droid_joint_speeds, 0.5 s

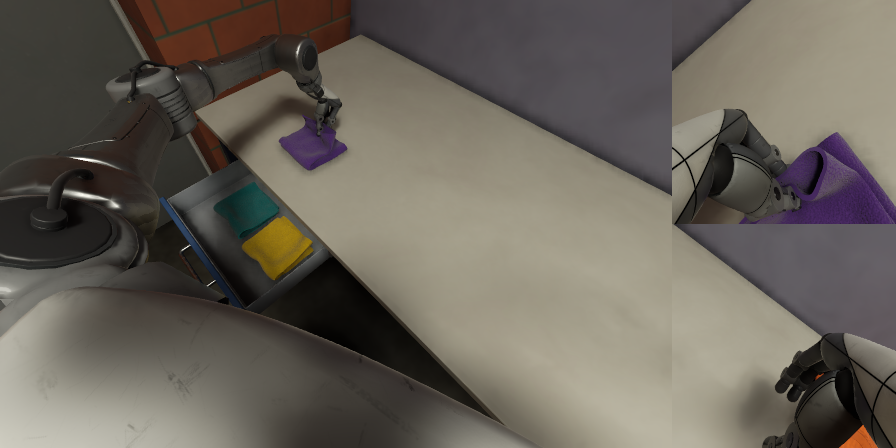R joints 61 128 -92 118 -105 27 -135, 373 -591 1002, -1 0 -100, 91 -41 0, 46, tips 14 20 134, 25 82 135, 6 82 135, -11 82 131. L joints 54 53 -52 56 -98 62 162, 720 353 863, -25 12 -96, -86 43 27, 0, tips 17 -39 136, 25 -56 136, 7 -56 136, -11 -52 132. Torso joints 746. Base. Head 25 58. Camera 117 28 1430, 48 22 -85, 42 -91 0

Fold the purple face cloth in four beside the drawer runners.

[0.00, 0.00, 0.00, 0.00, 0.00, 0.00, 0.00, 0.56, 0.000, 0.000, 0.000, 0.000, 0.000, 0.000, 0.000, 0.000, 0.000, 0.000, 0.000, 0.000, 0.02, -0.02, -0.01, -0.04, 0.00, 0.02, -0.02, 1.00, 0.000, 0.000, 0.000, 0.000, 0.000, 0.000, 0.000, 0.000, 0.000, 0.000, 0.000, 0.000, 0.000, 0.000, 0.000, 0.000, 0.00, 0.00]
